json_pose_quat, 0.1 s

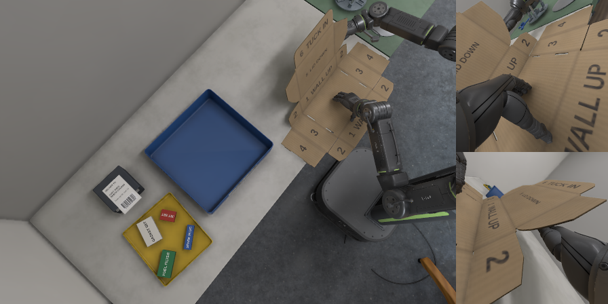R 614 -121 887, 28 47 -84, 39 74 55, 25, tips 46 88 62, 23 121 81, 4 129 86, -15 122 82, -34 103 71. L 403 33 856, -1 2 -100, -88 47 2, 81, tips 12 10 103, 17 -89 104, 1 -90 106, -10 -90 102, -23 -87 86. Base. Camera 438 704 1986, 17 -20 -96, -76 -65 1
{"right": {"position": [0.614, -0.121, 0.887], "rotation": [0.082, 0.235, 0.929, 0.273], "gripper": 0.025, "thumb": [0.046, 0.088, 0.062], "index": [0.023, 0.121, 0.081], "middle": [0.004, 0.129, 0.086], "ring": [-0.015, 0.122, 0.082], "little": [-0.034, 0.103, 0.071]}, "left": {"position": [0.403, 0.033, 0.856], "rotation": [0.001, -0.512, 0.859, 0.011], "gripper": 0.081, "thumb": [0.012, 0.010, 0.103], "index": [0.017, -0.089, 0.104], "middle": [0.001, -0.090, 0.106], "ring": [-0.010, -0.090, 0.102], "little": [-0.023, -0.087, 0.086]}, "base": [0.000, 0.000, 0.000]}

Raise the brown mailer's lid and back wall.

{"right": {"position": [0.570, -0.121, 0.909], "rotation": [0.067, 0.139, 0.955, 0.253], "gripper": 0.024, "thumb": [0.049, 0.088, 0.060], "index": [0.023, 0.122, 0.079], "middle": [0.004, 0.128, 0.086], "ring": [-0.015, 0.121, 0.082]}, "left": {"position": [0.401, 0.033, 0.844], "rotation": [-0.016, -0.509, 0.860, 0.031], "index": [0.017, -0.089, 0.105], "middle": [0.005, -0.098, 0.106], "little": [-0.023, -0.088, 0.085]}, "base": [0.000, 0.000, -0.001]}
